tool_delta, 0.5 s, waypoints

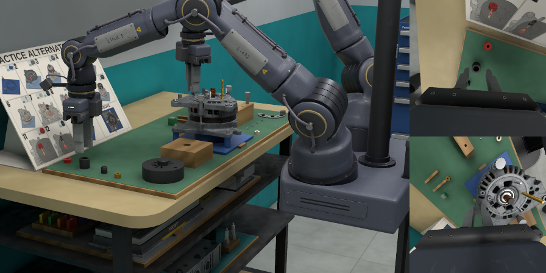R -29 396 1832, 0 100 0, 53 0 -85, 15. L -286 480 1559, 0 100 0, 28 0 96, 38. Base. Camera 547, 0 28 96, 100 -1 0

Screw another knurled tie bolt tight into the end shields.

R499501500500500446515 L500500500 B500500500
